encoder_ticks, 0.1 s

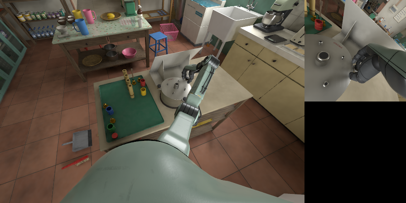R joints 40 51 59 28 -85 -46, 717 -387 920, 1 0 -100, 98 19 1, 37, tips 20 30 149, 31 83 150, 9 89 151, -13 48 80. Torso joints 573. Base. Head -9 54. Camera 102 -11 1544, 58 -10 -81, -16 -99 0
2500,2631,2724,2368,1077,1522,37,20,30,149,31,83,150,9,89,151,-13,48,80,573,0,0,2048,1941,2662

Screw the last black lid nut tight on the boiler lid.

2513,2662,2660,2373,1094,1494,22,20,30,149,31,82,149,7,77,148,-13,49,79,573,0,0,2048,1942,2662
